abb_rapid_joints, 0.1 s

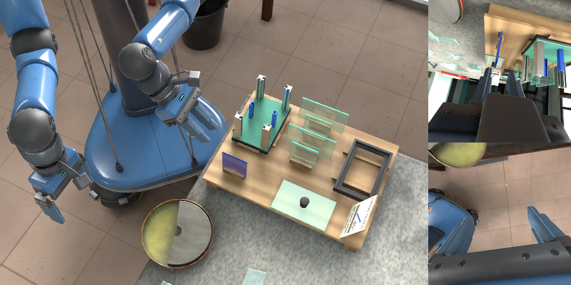R joints 1 20 95 1 -108 132, 571 -222 180, 13 1 -99, 73 -68 9, 94. L joints -36 7 103 -44 -98 -109, 507 96 180, 49 49 -72, -71 70 -1, 28. Torso joints 713. Base. Camera 1075 -43 1091, -50 14 -85, 31 95 -3
T_ROB_R: MoveAbsJ [1.0,20.1,95.2,0.7,-108.0,132.0], vmax, fine, tool0;
T_ROB_R: g_MoveTo 94.0;
T_ROB_L: MoveAbsJ [-35.8,6.7,102.6,-43.6,-97.6,-109.3], vmax, fine, tool0;
T_ROB_L: g_MoveTo 28.4;
Set_torso [713.1];
Set_base [0.0,0.0,0.0];

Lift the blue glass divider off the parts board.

T_ROB_L: MoveAbsJ [-34.9,7.0,98.2,-43.9,-93.4,-107.7], vmax, fine, tool0;
Set_base [0.1,-0.2,0.0];
